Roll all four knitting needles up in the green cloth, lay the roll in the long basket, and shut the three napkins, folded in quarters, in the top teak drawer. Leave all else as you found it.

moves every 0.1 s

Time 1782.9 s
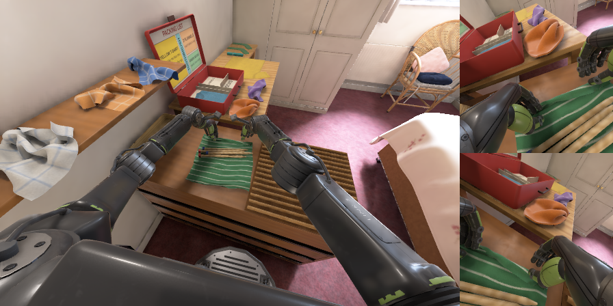C551 R518646392474596505519500598010t515534624i521560625m504559625r487560622l473563609e539576294 L482647393523596485484488402009t515465624i521441625m504441625r488441622l472439609e431595309 E512550

hold
L501498499
hold
Re503497501
hold
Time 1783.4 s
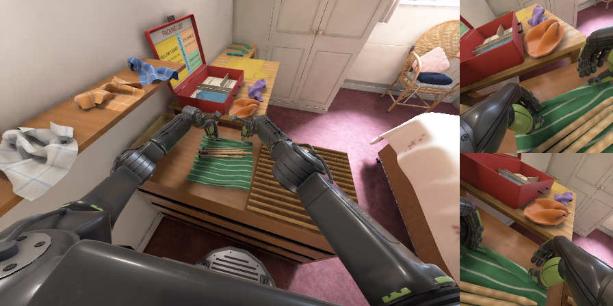C551 R518646392474596505519500598010t515534624i521560625m504559625r487560622l473563609e539575294 L482647393523596485484488402009t515465624i521441625m504441625r488441622l472439609e431595309 E512550

hold
hold
hold
R499498496t500502500r500499500l500498500e516522498 L500499496
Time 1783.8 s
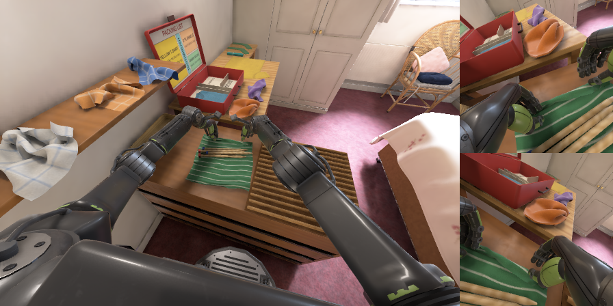C551 R518647392474597504518500598010t515534624i521560625m504559625r487560622l473562609e539575294 L482647393523596485484488402009t515465624i521441625m504441625r488441622l472439609e431595309 E512550

R498499491499499500500t500508498i500497499m500498499e527540491 L499499492
R503497489499500500500t500503499i500499500m500499500r500499500e526539487 L497499490
R499499485499499500500t501508498i500496499m500498500e517526491 L498499489499500500500t501499500
R494499486499498500500t500499500i500501500m500501500 L497499489499499500500t501500500
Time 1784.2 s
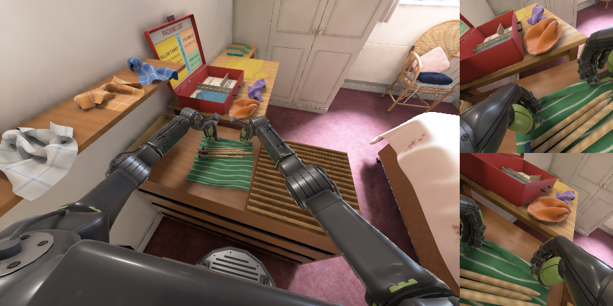C551 R517646388474597503517502598001t516541623i521557624m504558625r487559622l473561609e549589290 L481647389523596484485487402008t515465624i521441625m504441625r488441622l472439609e428597307 E512550

R495501488498498500500t500504499i500498499m500499499r500499500 L497500490
R496501491498498501500t499494502i500501501m500500501 L498500492
R498501493498499501500m500500501e504499501 L499500495499500500500
R500502496498499500500e501494503 L500501497498500500500
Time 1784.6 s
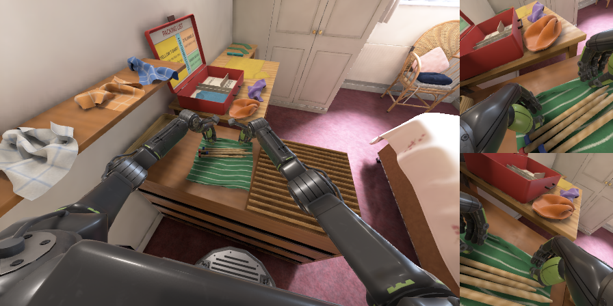C551 R515647385474596500516505599005t515538624i521558625m504558625r487558622l473561609e552592289 L480648387523596484485487402009t515465624i521441625m504441625r488441622l472439609e425598305 E512550

R501502498e498493504 L501502498
R500505498498500500500e496492504 L501504499499500500500
R501505499e494491504 L501506499498500500500
R501506499498500501500e491490504 L501506499498500500500
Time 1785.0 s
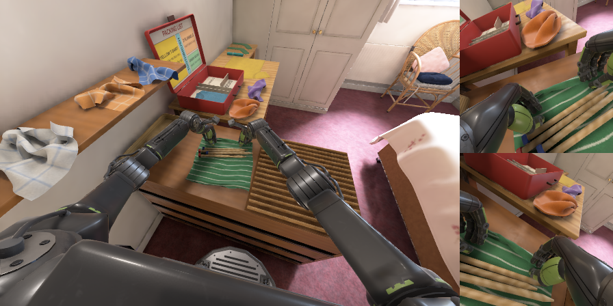C551 R515650384474596497515507599007t515536624i521558625m504558625r487558622l473561609e551590290 L480650387523595481485484402009t515465624i521441625m504441625r488441622l472439609e427598305 E512550

R501505499e490490505 L500506499
R501504499499500500500e492491504 L500505499499500500500
R500501498e494494504 L501503499
R501500498e496496502
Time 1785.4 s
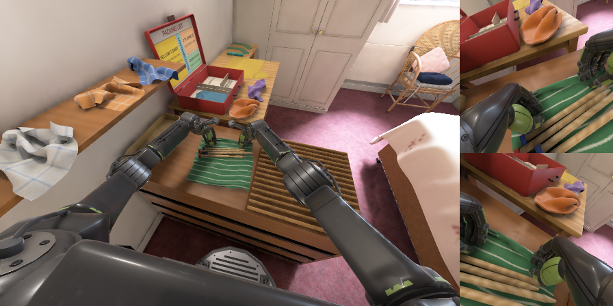C551 R515652385473596495515509598007t515536624i521558625m504558625r487558622l473561609e548586291 L480653386523595479485482403009t515465624i521441625m504441625r488441622l472439609e428599306 E512550

L501499499500500501500
hold
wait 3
Rt500497500i500503500m500503500r500503500l500503500 Lt500502500i500498500m500498500r500498500l500498500
Rt500494500i500506500m500506500r500506500l500506500 L500498498t500505500i500495500m500496500r500495500l500495500
